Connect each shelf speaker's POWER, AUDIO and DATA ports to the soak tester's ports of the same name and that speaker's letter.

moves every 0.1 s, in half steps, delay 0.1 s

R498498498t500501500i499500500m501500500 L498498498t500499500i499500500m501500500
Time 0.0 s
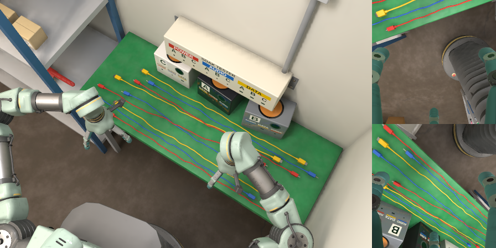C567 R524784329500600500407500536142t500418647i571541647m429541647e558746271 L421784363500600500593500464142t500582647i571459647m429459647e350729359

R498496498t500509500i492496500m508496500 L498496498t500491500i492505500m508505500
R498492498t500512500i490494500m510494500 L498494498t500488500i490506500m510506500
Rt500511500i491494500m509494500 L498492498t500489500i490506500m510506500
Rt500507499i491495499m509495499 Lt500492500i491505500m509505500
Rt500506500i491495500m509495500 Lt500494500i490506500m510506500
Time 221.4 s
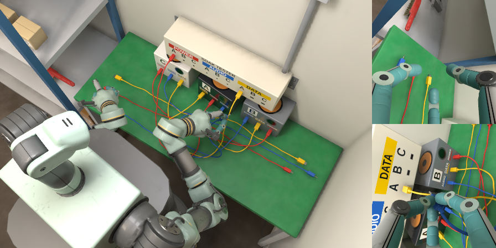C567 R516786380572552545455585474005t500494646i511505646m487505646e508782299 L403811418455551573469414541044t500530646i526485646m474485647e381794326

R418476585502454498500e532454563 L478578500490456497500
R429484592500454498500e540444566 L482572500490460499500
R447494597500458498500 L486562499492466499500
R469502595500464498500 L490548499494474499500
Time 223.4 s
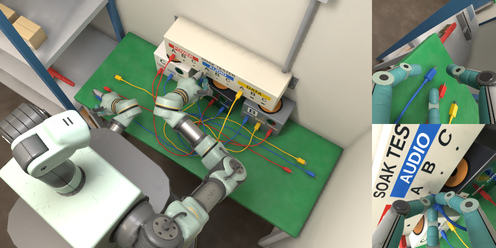C567 R504785414548550572473586458005t500494646i511505646m487505646e520763318 L397830417434558549454418534044t500530646i526485646m474485647e397794330

hold
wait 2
R498498496
R497496492
R495496493
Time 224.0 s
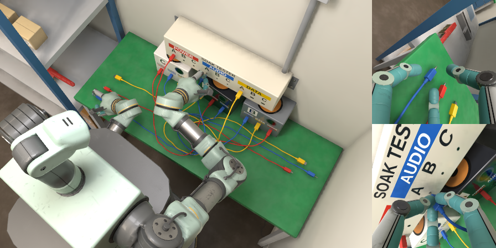C567 R504785414548550572473586458005t500494646i511505646m487505646e520763318 L397830417434558549454418534044t500530646i526485646m474485647e397794330

R494496495
R496496500
R498496502
R502496504
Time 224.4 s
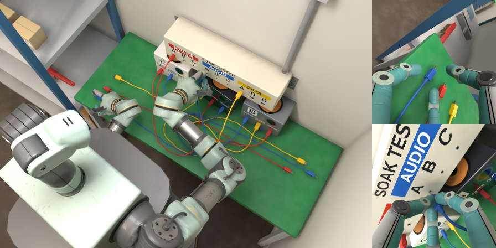C567 R503785414548550572473586458005t500494646i511505646m487505646e519763319 L397830417434558549454418534044t500530646i526485646m474485647e397794330

R504498504
R504498504
R504498504
hold
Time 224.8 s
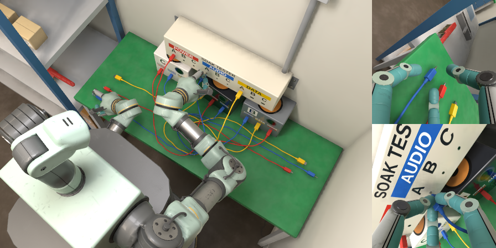C567 R503785415548550572472586458005t500494645i511505646m487505646e519763319 L397830417434558549454418534044t500530646i526485646m474485647e397794330

Rt500506497
hold
hold
R502498502500498498500t500510495i480490487m519491489
R504498502504496498500t500511494i479490486m520491488
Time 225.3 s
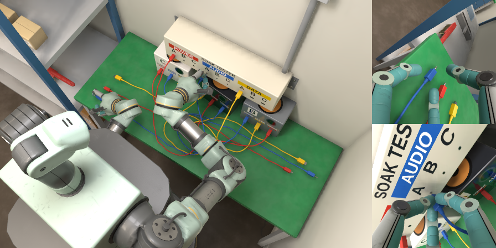C567 R503785415548550572473586458004t500495645i510505646m487505646e520762319 L397830417434558549454418534044t500530646i526485646m474485647e398794330

R506500503506494497500
R508500503i479489485m521490487
R508500503504496496500i479489486
R508500505m521491487
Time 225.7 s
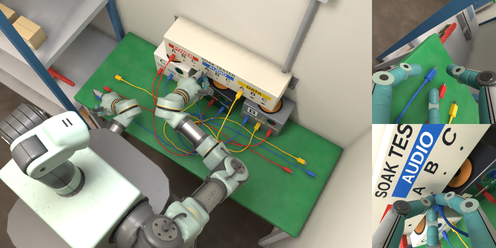C567 R504785415547548574475588459004t500495645i510505645m487504646e521762318 L397830417434558549454418534044t500530646i526485646m474485647e398794330

hold
R506498505
R506498505
R507498507
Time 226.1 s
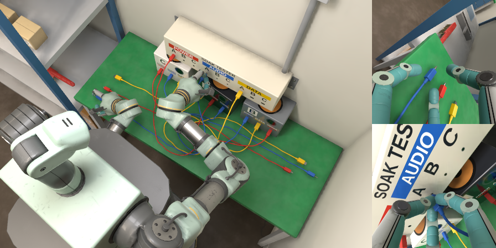C567 R504785416547547575476588459004t500495645i510505645m487505646e522762318 L397830417434558549454418534044t500530646i526485646m474485647e398794330

hold
R506498505
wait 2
R500498498500500500500t500505497i489494494m511495494
R500496496t500501500i499500500m501500500
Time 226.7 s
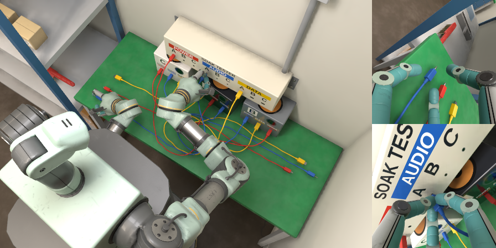C567 R504785416546547575476588459004t500495645i510505645m487505646e522761318 L397830417434558549454418534044t500530646i526485646m474485647e398794330

Rt500499500i501501500m499501500
Rt500497500i502501500m498501500
Rt500496499i502501499m497501499
R498498496t500488501i506504500m494504500
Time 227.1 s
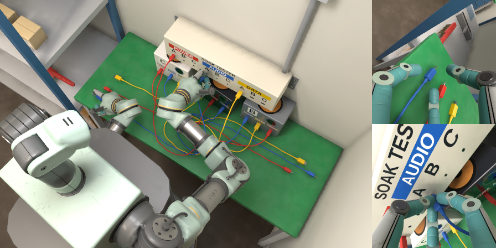C567 R505785416546547575476588459010t500492645i513506646m484506646e522762318 L398830418434558549454418534044t500530646i526485646m474485647e397794330

R493498489504500496500t500489501i506504500m495505500
R490500483509502493500t500492501i504503501m499503501
R486504477517504490500i500501501m502501501
R486510475523504486500t500498500
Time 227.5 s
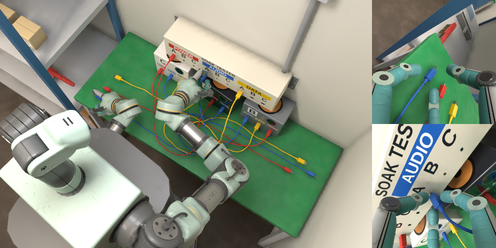C567 R503785414549543576478590463024t500481646i518510647m481510647e521764316 L397830417434558549454418534044t500530646i526485646m474485647e397794330

R488510479526504484500i499500500
R491510485523504486500
hold
R496502496
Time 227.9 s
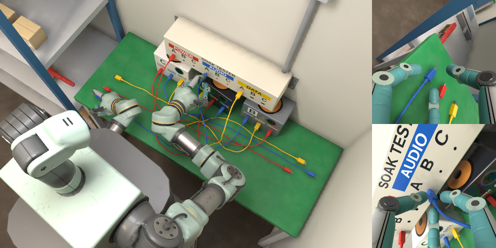C567 R502786411553530580484595475024t500480646i517510647m482510647e519767314 L397830417434558549454418534044t500530646i526485646m474485647e397794330

hold
hold
Rt500503501i496498500m504498500
R500496498t500504501m505497500
Rt500505500i496497500m505497500
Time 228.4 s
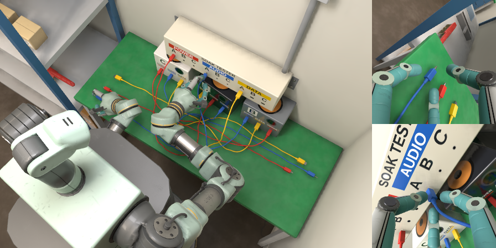C567 R502787411553528580485596476022t500481646i516510647m483510647e518768313 L397830417434558549454418534044t500530646i526485646m474485647e397794330

Rt500506500i496497500m505497500
R500496498t500506500i496497500m505497500
Rt500505500i495497500m505497500
Rt500506500i495497500m506497500
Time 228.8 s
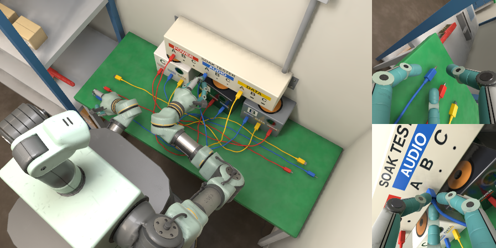C567 R502787411553528580485596476009t500488647i511506647m489506647e519768313 L397830417434558549454418534044t500530646i526485646m474485647e397794330

Rt500500499i495497500m501499499
R502496500t500506497i492496496m509495495
R504494502t500517491i480489486m522487485
R504492504t500520489i476487481m527485481
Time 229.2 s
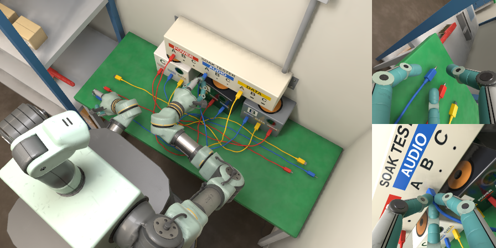C567 R502787411553528580485596476002t500492646i508504647m491505648e519768313 L397830417434558549454418534044t500530646i526485646m474485647e397794330

R504492504t500519488i474486479m529484478
R504492504t500521486i472485476m531482474
R504492504t500523485i470484474m534481471
R506492505
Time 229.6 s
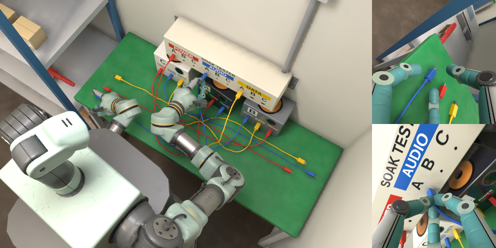C567 R502786411553528580485596476000t500494645i507503646m491505648e519768314 L397830417434558549454418534044t500530646i526485646m474485647e398794330

hold
R506494505i470483474
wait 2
R507494507
R509494511
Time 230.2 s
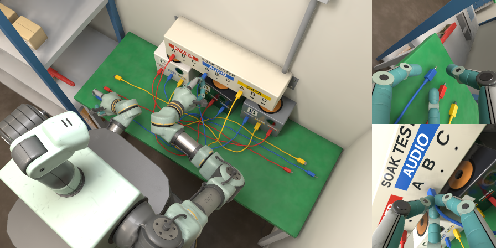C567 R502786412553529580485596476000t500495645i507504646m491506648e519768314 L397830417434558549454418534044t500530646i526485646m474485647e398794330

R513494513
R515494515
hold
R515494515
